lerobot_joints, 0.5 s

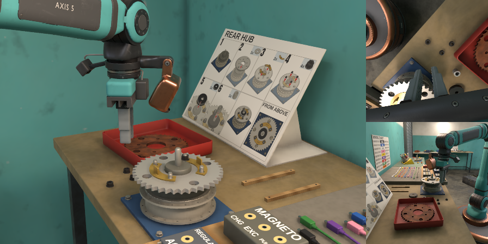R joints -35 -8 110 0 78 68, 479 295 122, 0 -1 -100, 53 85 0, 19. Base. Camera 180 -513 438, 44 84 -32, 89 -46 0
{"j1.pos": -35.4, "j2.pos": -7.9, "j3.pos": 109.7, "j4.pos": -0.4, "j5.pos": 78.1, "j6.pos": 67.5, "grip.pos": 18, "forward.pos": 0.0, "left.pos": 0.0, "turn_left.pos": 0.0}

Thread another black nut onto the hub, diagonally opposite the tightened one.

{"j1.pos": -40.1, "j2.pos": -6.8, "j3.pos": 116.7, "j4.pos": 0.2, "j5.pos": 70.1, "j6.pos": 39.5, "grip.pos": 20, "forward.pos": 0.0, "left.pos": -0.1, "turn_left.pos": 0.0}
